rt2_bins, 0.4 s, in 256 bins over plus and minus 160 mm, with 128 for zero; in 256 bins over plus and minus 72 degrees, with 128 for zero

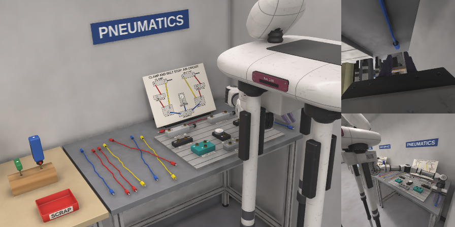R 510 -513 45, -70 -4 -71, 6 -100 0, 31. Base. Camera -699 938 892, 79 -47 -39, -53 -85 -6

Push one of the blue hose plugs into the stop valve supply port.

0 129 127 113 128 129 128 183 128 128 128
